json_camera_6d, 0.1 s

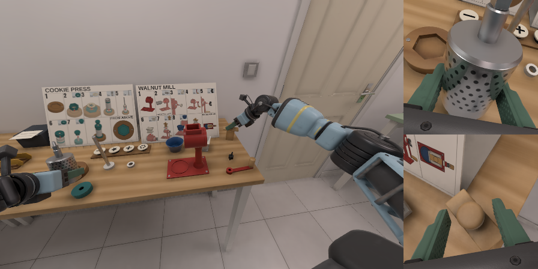R 155 -46 706, -52 37 77, 65 -42 64, 52. L -426 123 429, -15 3 99, 98 -10 16, 58. Base. Camera 436, 0 -83 -55
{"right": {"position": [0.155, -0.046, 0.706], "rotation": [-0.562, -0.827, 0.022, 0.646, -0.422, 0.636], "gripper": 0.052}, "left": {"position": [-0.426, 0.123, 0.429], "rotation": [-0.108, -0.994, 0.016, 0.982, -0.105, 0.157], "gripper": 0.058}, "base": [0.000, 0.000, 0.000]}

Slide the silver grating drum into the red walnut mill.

{"right": {"position": [0.156, -0.050, 0.702], "rotation": [-0.563, -0.826, 0.022, 0.646, -0.424, 0.635], "gripper": 0.052}, "left": {"position": [-0.426, 0.123, 0.428], "rotation": [-0.108, -0.994, 0.014, 0.982, -0.105, 0.157], "gripper": 0.049}, "base": [0.000, 0.000, 0.000]}
